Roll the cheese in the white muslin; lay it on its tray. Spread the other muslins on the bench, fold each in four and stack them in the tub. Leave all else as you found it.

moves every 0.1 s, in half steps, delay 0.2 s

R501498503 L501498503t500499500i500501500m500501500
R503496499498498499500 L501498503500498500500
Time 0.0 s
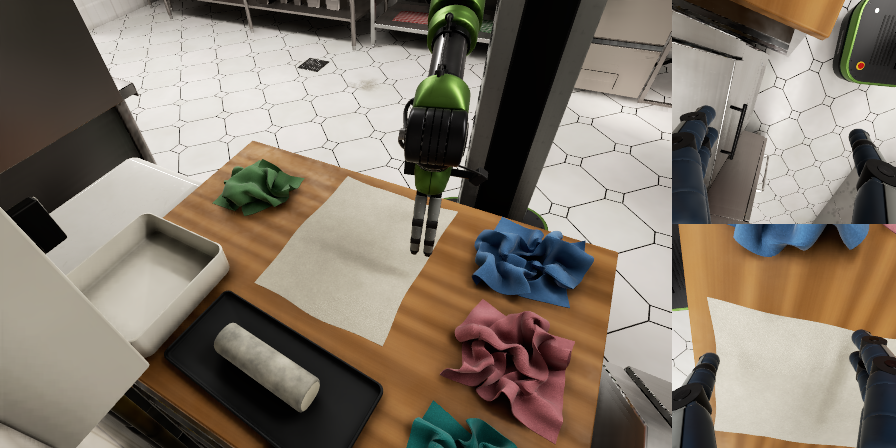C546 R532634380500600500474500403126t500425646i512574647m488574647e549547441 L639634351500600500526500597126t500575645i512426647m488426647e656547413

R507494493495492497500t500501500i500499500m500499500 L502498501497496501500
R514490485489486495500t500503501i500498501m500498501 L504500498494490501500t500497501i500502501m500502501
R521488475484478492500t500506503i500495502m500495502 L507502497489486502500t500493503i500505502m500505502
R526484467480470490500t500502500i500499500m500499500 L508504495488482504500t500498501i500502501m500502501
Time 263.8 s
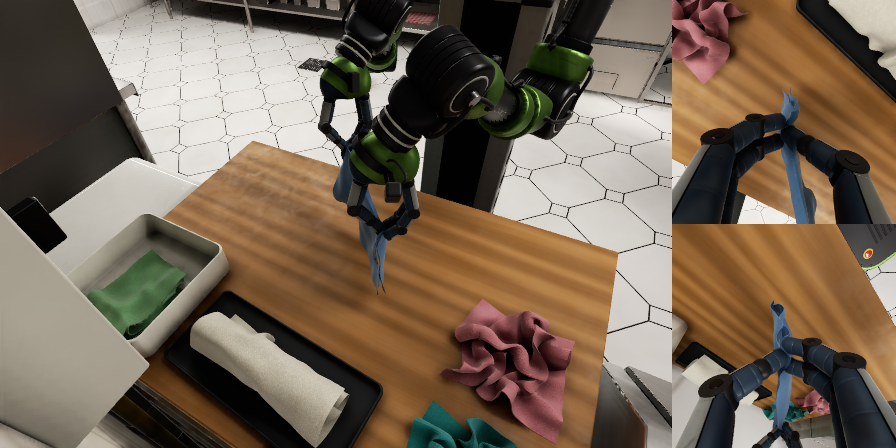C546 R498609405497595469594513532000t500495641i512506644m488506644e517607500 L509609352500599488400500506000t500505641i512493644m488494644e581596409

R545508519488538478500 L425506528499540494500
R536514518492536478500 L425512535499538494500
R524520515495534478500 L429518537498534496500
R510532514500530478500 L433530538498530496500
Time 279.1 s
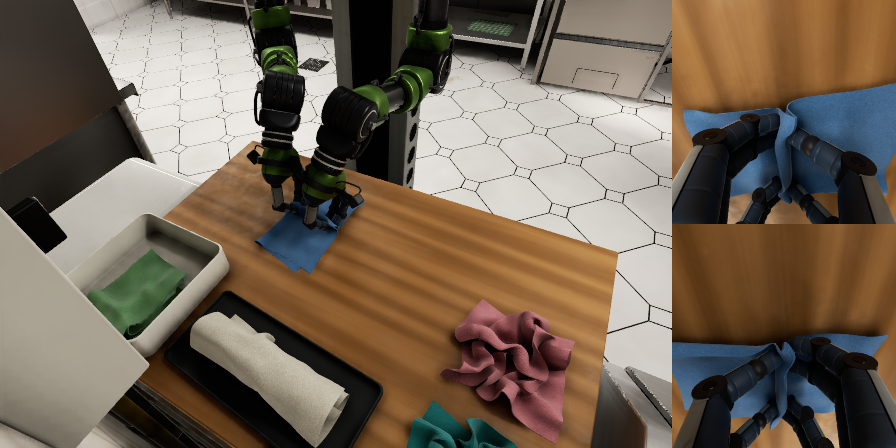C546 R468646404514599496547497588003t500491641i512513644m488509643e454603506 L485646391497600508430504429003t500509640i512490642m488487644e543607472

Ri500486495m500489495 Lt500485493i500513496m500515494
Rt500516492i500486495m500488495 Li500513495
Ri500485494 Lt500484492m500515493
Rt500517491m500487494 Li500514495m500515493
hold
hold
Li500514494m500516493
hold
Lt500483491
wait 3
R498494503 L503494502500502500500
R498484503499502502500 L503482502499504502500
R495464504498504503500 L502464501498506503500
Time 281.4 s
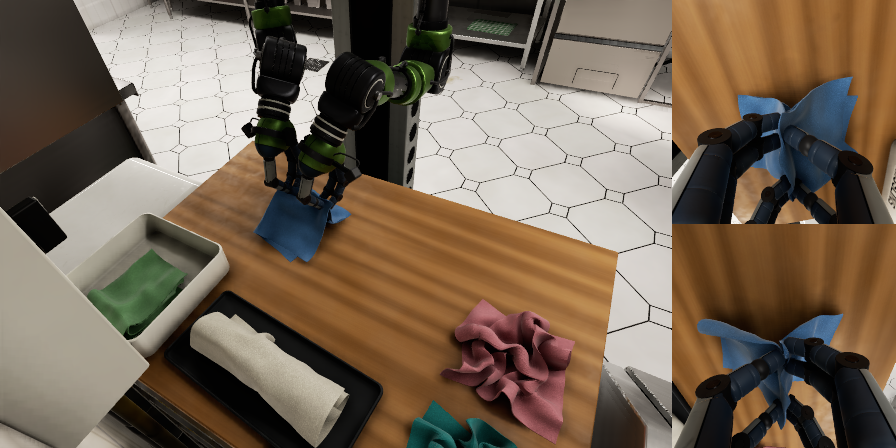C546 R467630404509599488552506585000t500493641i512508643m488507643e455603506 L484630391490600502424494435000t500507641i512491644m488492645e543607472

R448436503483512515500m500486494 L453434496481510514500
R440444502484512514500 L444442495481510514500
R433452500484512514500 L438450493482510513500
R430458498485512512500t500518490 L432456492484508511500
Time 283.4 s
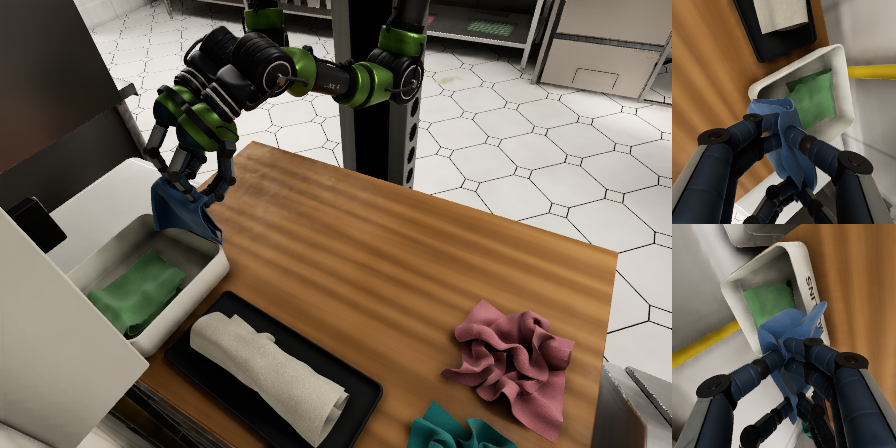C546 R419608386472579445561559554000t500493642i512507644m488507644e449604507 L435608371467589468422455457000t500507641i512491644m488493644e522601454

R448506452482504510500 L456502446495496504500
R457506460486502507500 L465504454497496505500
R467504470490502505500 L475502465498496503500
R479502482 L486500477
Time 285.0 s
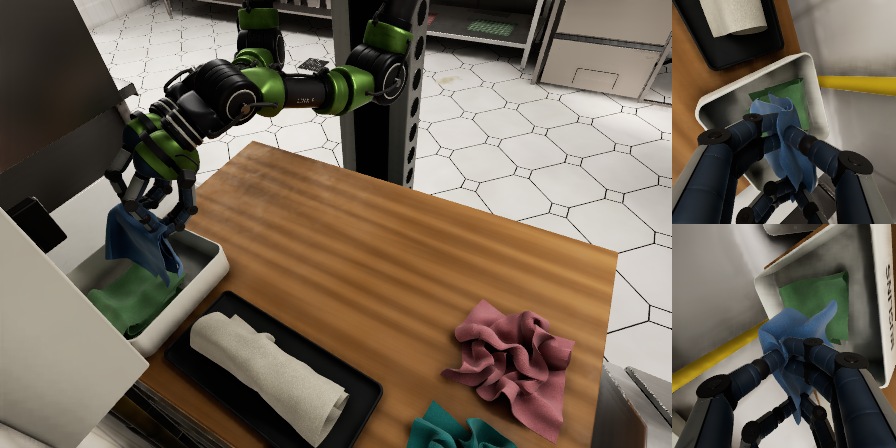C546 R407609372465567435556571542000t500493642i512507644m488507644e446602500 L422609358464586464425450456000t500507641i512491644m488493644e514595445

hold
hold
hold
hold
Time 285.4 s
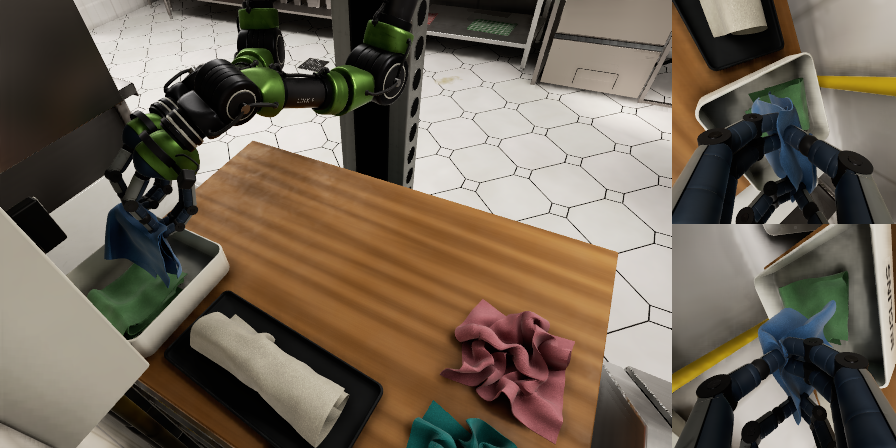C546 R407609372465567435556571542000t500493642i512507644m488507644e446602500 L422609358464586464425450456000t500507641i512491644m488493644e514595445

hold
hold
R505492510503502499500 L513494506
R514488519504500498500 L525490513499500497500
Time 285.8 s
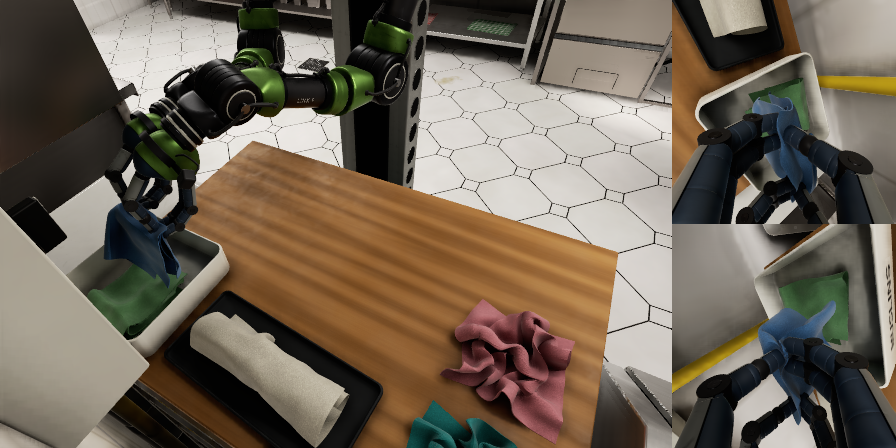C546 R407609372465567435556571542000t500493642i512507644m488507644e446602500 L422609358464586464425450456000t500507641i512491644m488493644e514595445

R532484532507500497500 L539486528500502496500
R543482544510500495500 L552484538
R554482556516498494500 L563484550502504494500
R558484566520496491500 L568488560504504493500
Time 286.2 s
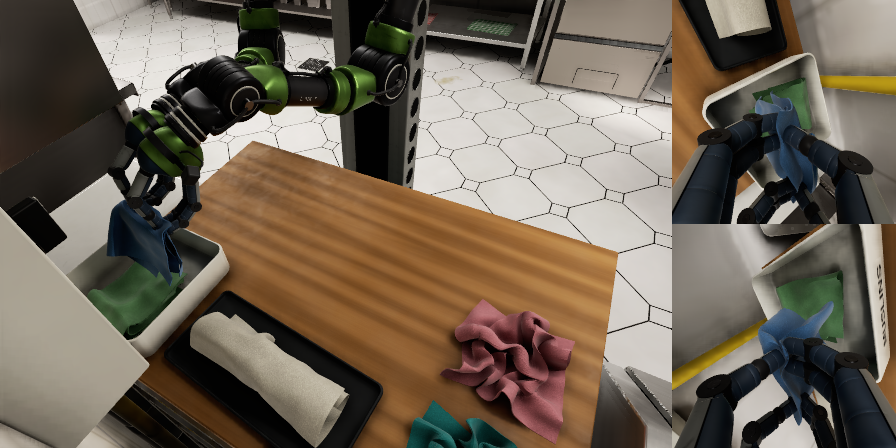C546 R409608374466569436557570544000t500493642i512507644m488507644e447602502 L424608360465586464425451456000t500507641i512491644m488493644e515596446

R558490573523494491500 L568492568505504492500
R553496577525494490500 L563498572507502493500
R547508578526492488500 L558508576510502492500
R541518576529490488500 L554520575512500493500
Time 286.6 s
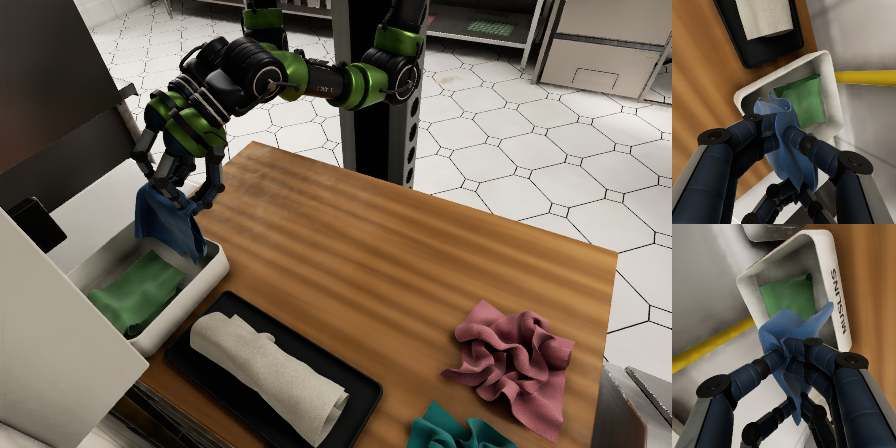C546 R418606383470575441559563551000t500493642i512507644m488507644e449604506 L433606368466588466422454457000t500507641i512491644m488493644e521600452

R537530571530488486500 L547532571512500493500
R533536564529488488500 L543538563512500493500t500482491
R524536551525490487500 L536536552512500493500
R516530539520492491500 L527530536m500514493
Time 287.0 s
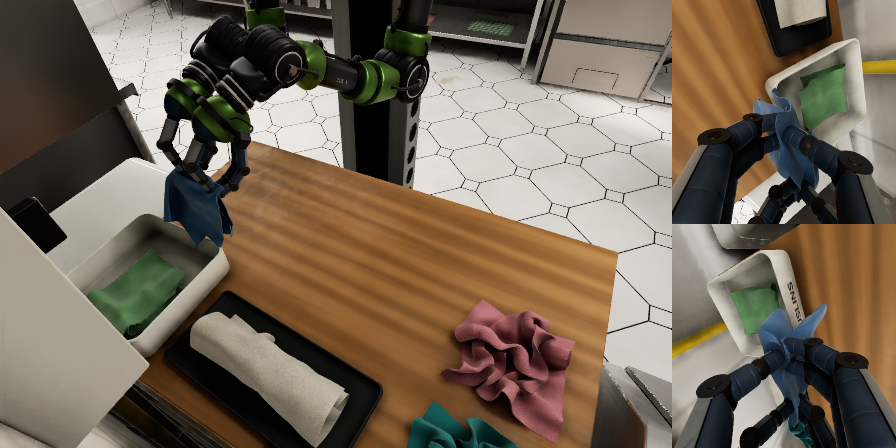C546 R425609394478584451559551562000t500493642i512507644m488507644e449605512 L441609380469591471421459455000t500507641i512491644m488493644e528603459

R503520521 L513520518504498498500i500516493
R491514506504498500500 L500514500
R479510489497500505500 L486508484499496502500
R469510478492502509500 L475508472495496504500i500517492
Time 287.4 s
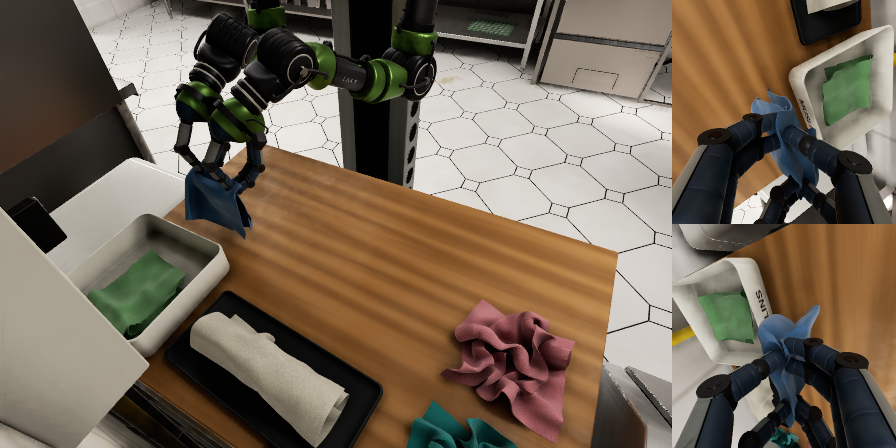C546 R429614401485590460558541570000t500493642i512508644m488507644e449605514 L445614387471593475420463453000t500507641i512490645m488493644e532605464

R460512470489502510500 L469508463494496506500
R456512465489504510500 L465512458494496506500
R454512461489504510500 L463510455494496506500t500482490
R454512461489504510500 L461510454492496505500
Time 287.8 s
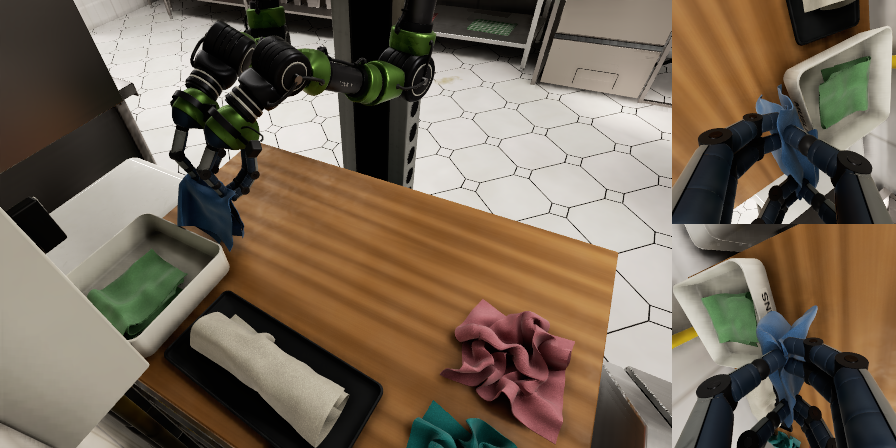C546 R425616398482589458557544569000t500493642i512508644m488507644e449605514 L442616384470592474421461452000t500507642i512490645m488493644e530604462

R453512458487504509500 L461510454492496505500
R453510458487504509500 L462508452492496505500
R453510458488504507500 L464508453492496505500
R453508458488504507500 L463508450494496506500
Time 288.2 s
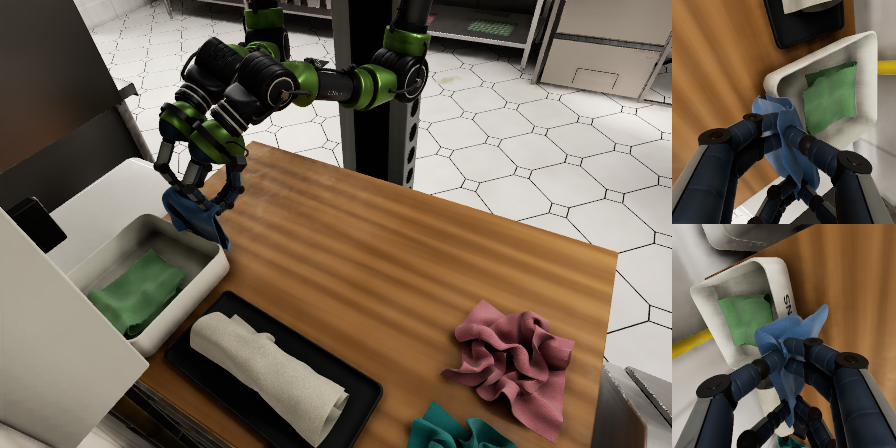C546 R419618391478585453556551566000t500493642i512507644m488507644e448605511 L435618377469590471423458452000t500507642i512490645m488493644e526603458

R454508456490504505500 L463508450494496506500
R456510457491502506500 L464508448495496504500
R454510456491502506500 L466508450496496502500
R454510456491502506500 L466508450496496502500
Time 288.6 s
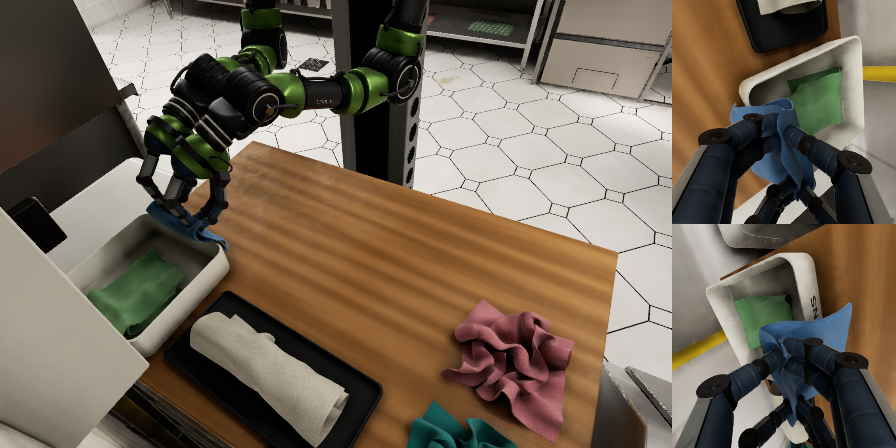C546 R412620383475582448555556561000t500493642i512507644m488507644e447604507 L429620370467589468425454452000t500507642i512490645m488493644e521601454

R456510457492502505500 L466508450
R456510457494502506500 L467508448
R458512459494502506500 L468510451497498501500
R461510461494502506500 L471508453
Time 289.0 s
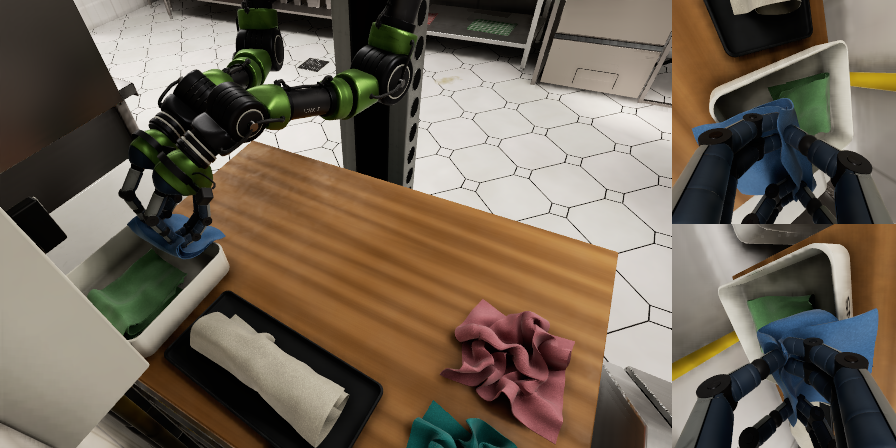C546 R406621376473579445554560559000t500493642i512507644m488507644e445602501 L423621362466588466427453451000t500507642i512490645m488493644e516597449

R466508468 L477508462
R474506478 L484504469498498499500
R481502488498500503500 L493502481
hold
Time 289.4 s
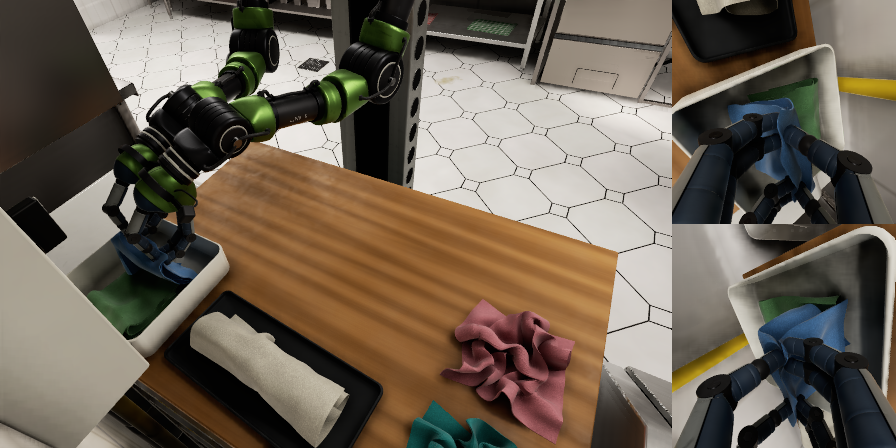C546 R401623369471576442553563557000t500493642i512507644m488507644e443600496 L417623355466587465427452451000t500507642i512490645m488493644e511593443

hold
hold
R495498504
hold
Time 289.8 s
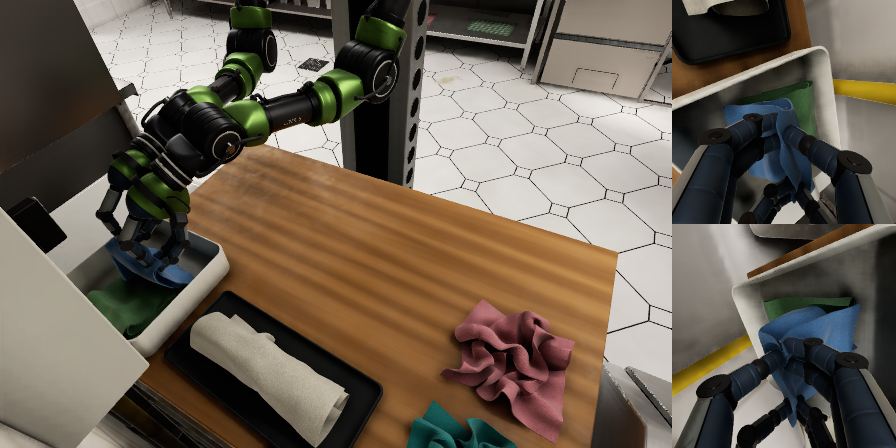C546 R399624366470575441552564556000t500493642i512507644m488507644e442599494 L416624353467588465427452451000t500507642i512490645m488493644e509591441

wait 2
R491498499499502502500 L503498492
R488500492495504504500 L497500486500498500500
R482504484494504506500 L492502476
R476508475493504507500 L484506469
R472512470493504507500 L482510462499496502500
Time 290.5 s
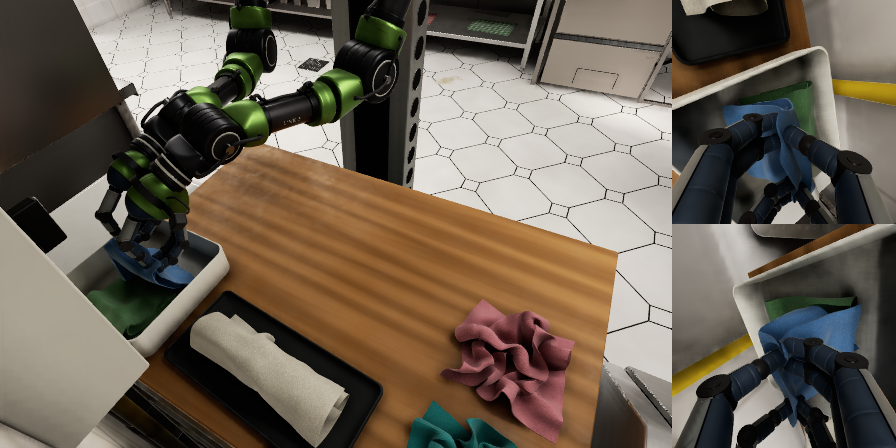C546 R399624366470575441552565556000t500493642i512507644m488507644e442599493 L415624352467587465427452451000t500507642i512490645m488493644e508591441

R468518468 L478516460
R468522468 L479522463500496500500
R467528470502500501500 L481526464
R470532473504500500500 L482532469502498497500
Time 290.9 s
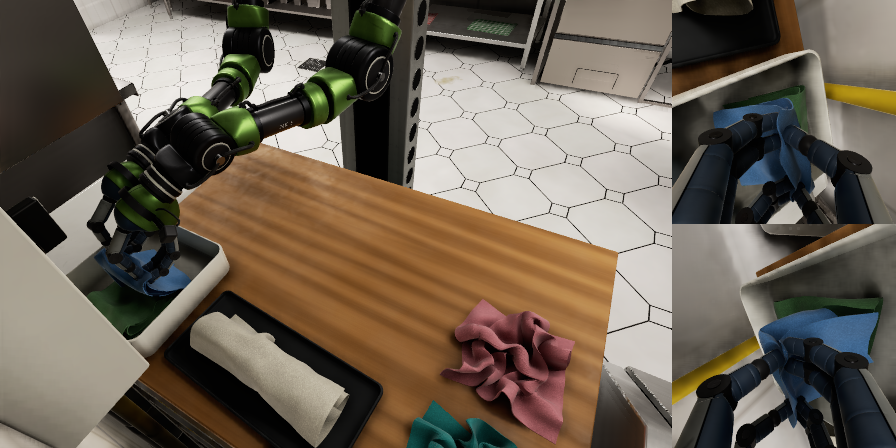C546 R395626361467572439551568552000t500493642i512507644m488507644e441596489 L412626347467587465428452450000t500507642i512490645m488493644e505587437

R471536479508498498500 L483536470502498497500
R473538483510498495500 L486538477505496496500
R477538488512498493500 L489538481506496494500
R483534494513498491500 L494534487506498494500
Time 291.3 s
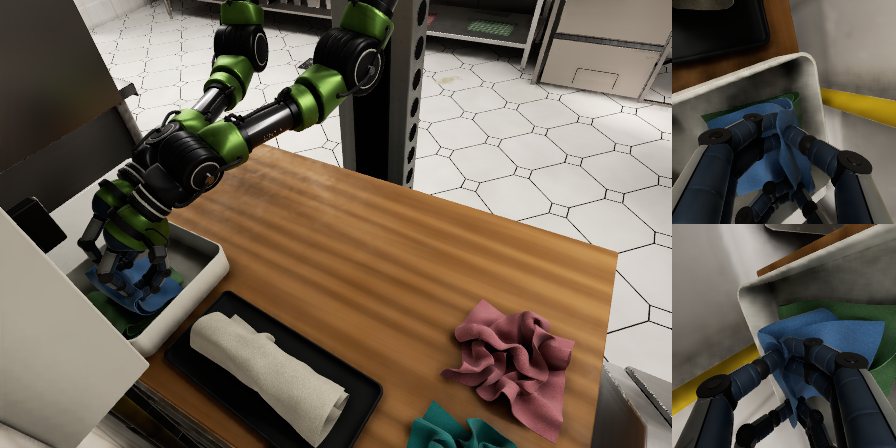C546 R391631356467572439550568554000t500493642i512507644m488507644e438593483 L408631342468588465428454448000t500507642i512490645m488493644e500581432

R487524499512500493500 L499526490505498496500
R490514501508500495500
hold
hold
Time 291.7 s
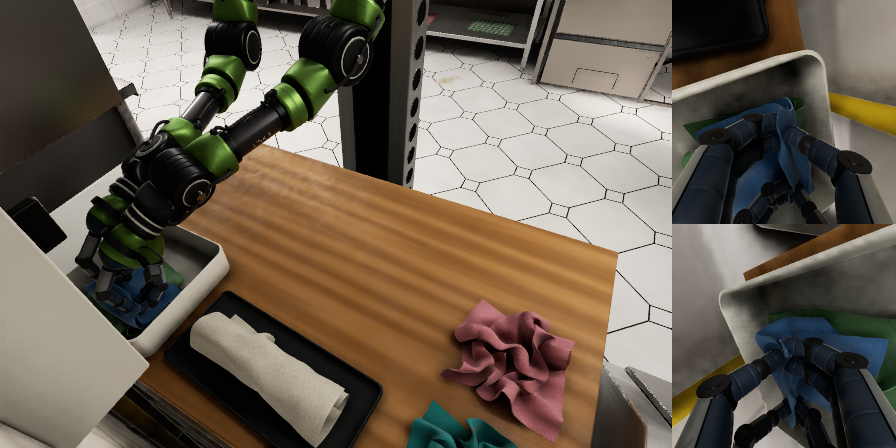C546 R389637353472577443552562559000t500493642i512507644m488507644e436589478 L406637340471590468428457446000t500507642i512490645m488493644e495573427

hold
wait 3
R496496507
R498490511499502502500 L509490504
R504480517498502503500 L513482509499502502500
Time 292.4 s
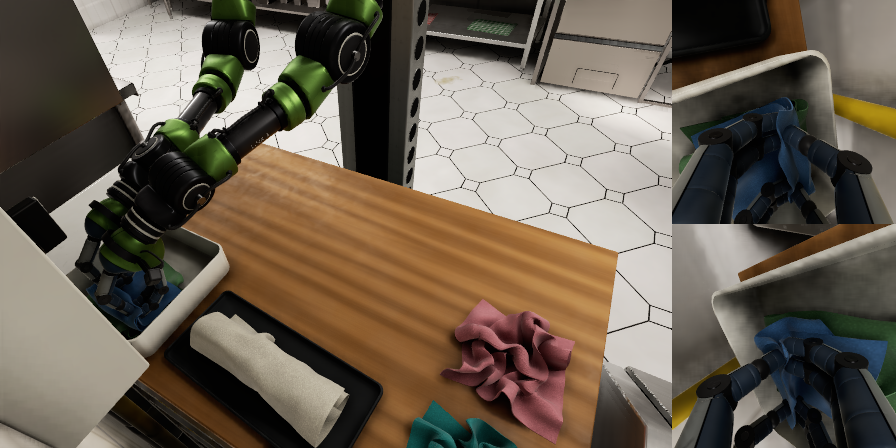C546 R389638353473579445553560560000t500493642i512507644m488507644e435588477 L406638339471590469428458445000t500507642i512490645m488493644e494572426

R511468524494504506500 L521468518496502502500
R518458531491506506500 L528456523495502504500
R524448537490506508500 L534446529495502504500
R526442541490506505500 L536442533492504505500
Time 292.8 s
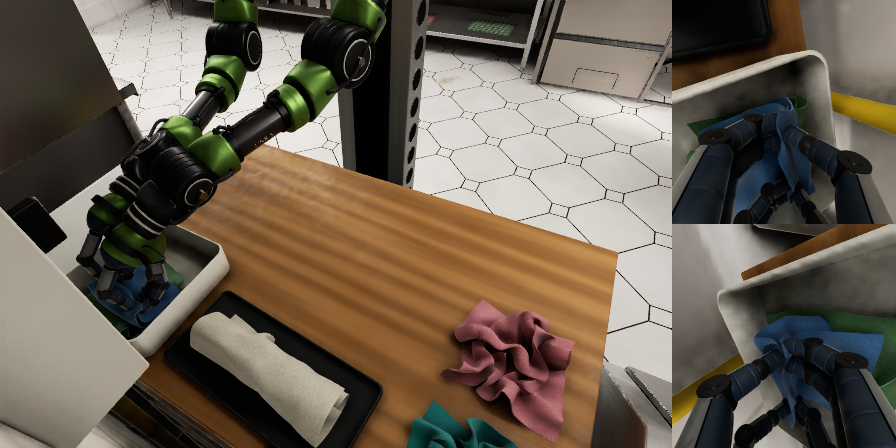C546 R390636354471577443552562558000t500493642i512507644m488507644e436590479 L407636341470590468428457446000t500507642i512490645m488493644e496575428

R528438542490506505500 L538438534493504503500
R528438542491508503500 L538438534492504502500
R529438540491510503500 L538438534492504502500
R531440541492510502500 L538440534
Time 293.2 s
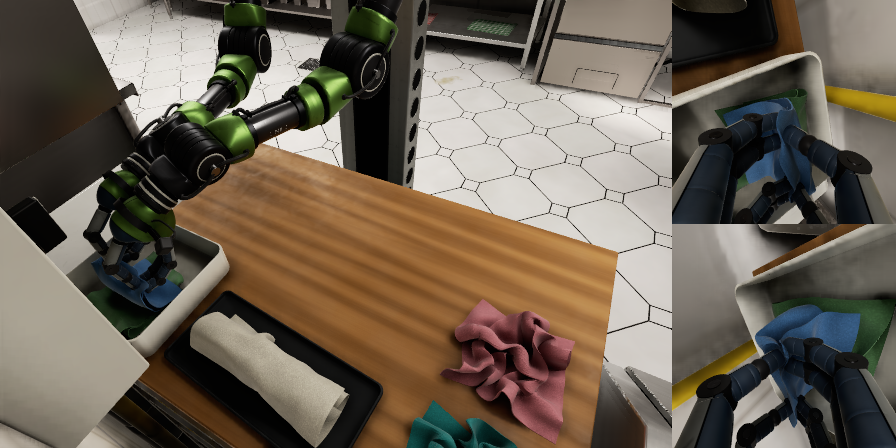C546 R395627360468573440552567553000t500493642i512507644m488507644e440595487 L411627346467588466428453449000t500507642i512490645m488493644e503585435

R534442543493510500500 L539442535496504500500
R536444544494508498500 L541442536496504500500
R538446544498508496500 L546446536497504498500
R540448545502506494500 L548448536
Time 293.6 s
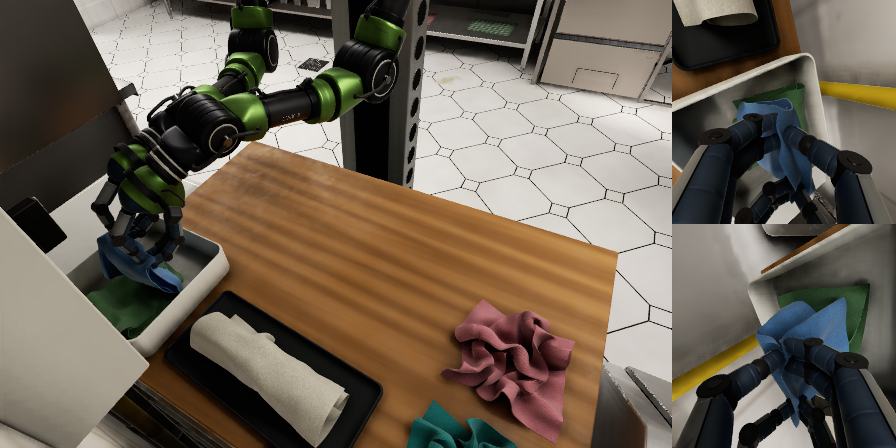C546 R400618365465570438554569548000t500493642i512507644m488507644e443599493 L416618351466587464427451452000t500507642i512490645m488493644e508591440

R545450545504506493500 L552452538501504498500
R546458546507506493500 L553458539
R550466549510506492500 L556466543504504498500
R551474550512506489500 L557476544504504498500
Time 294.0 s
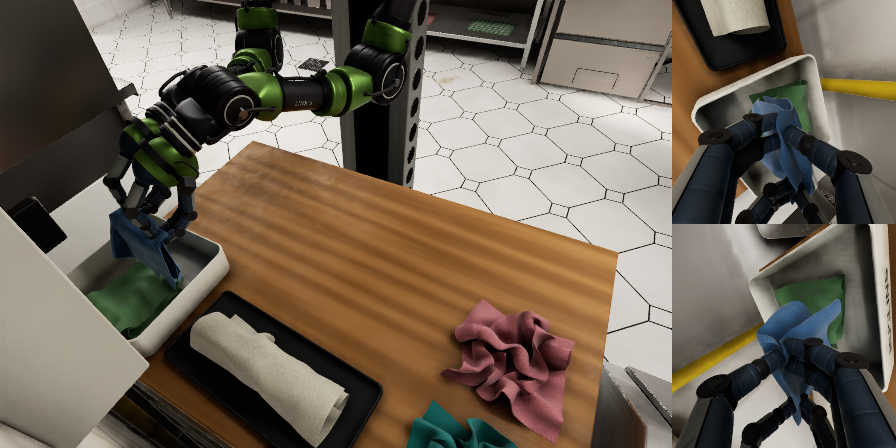C546 R407610372466571439557567546000t500493642i512507644m488507644e446601498 L423610357465587464426451454000t500507642i512490645m488493644e513595444

R552482552518506487500 L561484546508506498500
R554486553522506484500 L561488546511506498500
R554490553528506482500 L561492549515506495500
R553492555532506483500 L560494551518506495500
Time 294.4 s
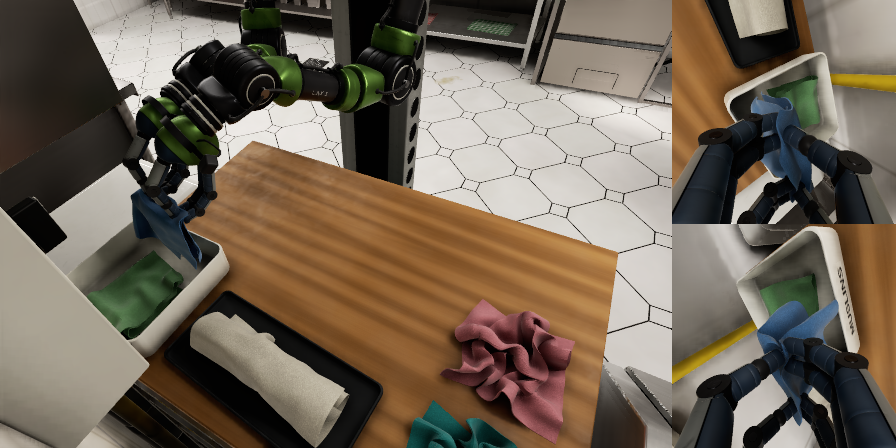C546 R415607379469577444562561549000t500493642i512507644m488507644e448602501 L431607365465588467425453454000t500507642i512490645m488493644e518598449

R550496556535504482500 L557496551519508493500
R548500559538504482500 L554500553520508494500
R543512559538502482500 L551512554522508492500
R540522556538502482500 L548524552522508492500
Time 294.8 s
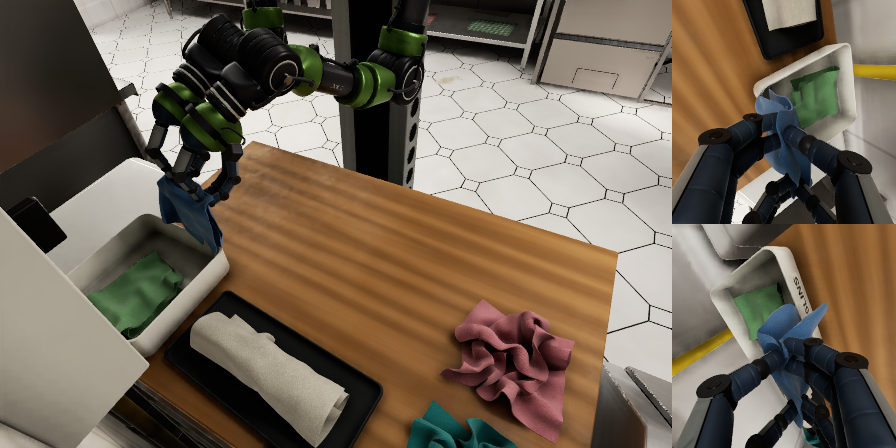C546 R424606387475587458569546556000t500493642i512507644m488507644e450601500 L439606373466591477422459453000t500507642i512490645m488493644e523601452

R534532550534502484500 L541534548520506491500
R527536546531502484500 L535536542520506491500m500515492
R521536537526502488500 L527534532516504494500
R514530530521502490500 L520528525513504494500
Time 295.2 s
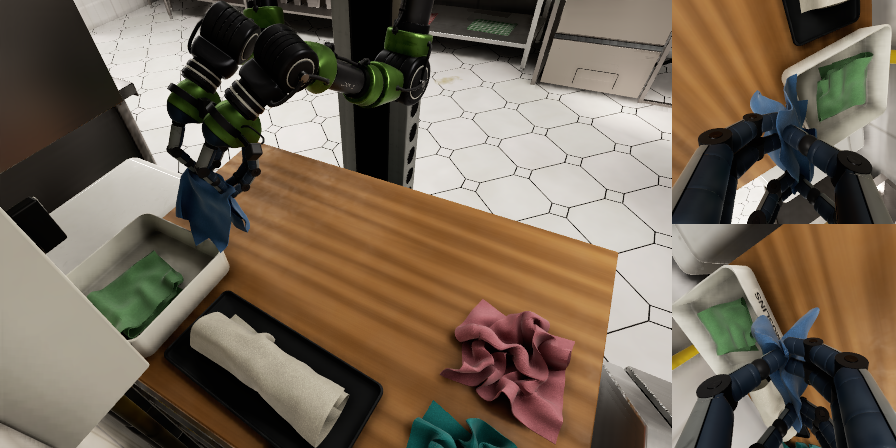C546 R430610396484596476572528563000t500493642i512508644m488507644e451601498 L446610381468594488419467452000t500507642i512490645m488493644e527602455

L515518514
R501510513
hold
hold
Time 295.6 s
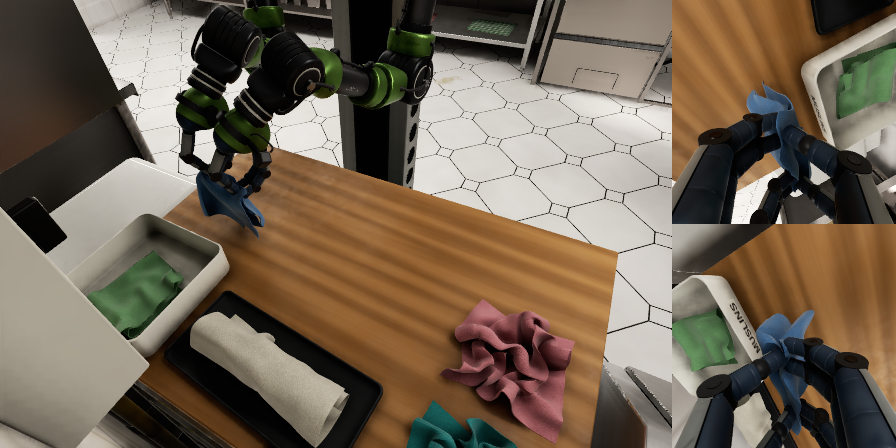C546 R433615400489598486574518565000t500493642i512508644m488507644e451600497 L448615385471595495417472452000t500507642i512490645m488493644e529603457

hold
hold
hold
hold
